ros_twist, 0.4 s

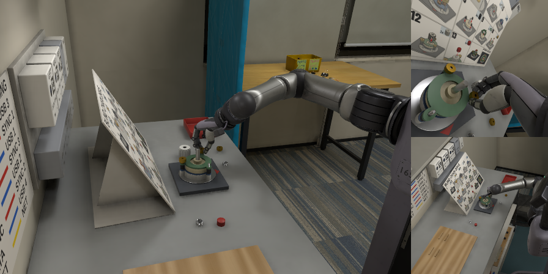R 368 -478 76, 5 -11 -99, 28 -95 12, 11, tips 12 28 104, 19 51 105, 4 50 105, -9 36 47. Base. Camera 872 263 546, -51 -74 -43, -83 56 4

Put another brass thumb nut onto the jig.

twist: {linear: {x: 0.000, y: 0.000, z: 0.001}, angular: {x: -0.01, y: 0.01, z: -0.46}}
gripper: {position: 0.000}
thumb: {thumb_x: 0.000, thumb_y: 0.000, thumb_z: 0.000}
index: {index_x: 0.000, index_y: 0.000, index_z: 0.000}
middle: {middle_x: 0.000, middle_y: 0.000, middle_z: 0.000}
ring: {ring_x: 0.000, ring_y: 0.000, ring_z: 0.000}
cmd_vel: {linear: {x: 0.000, y: 0.000}, angular: {z: 0.000}}
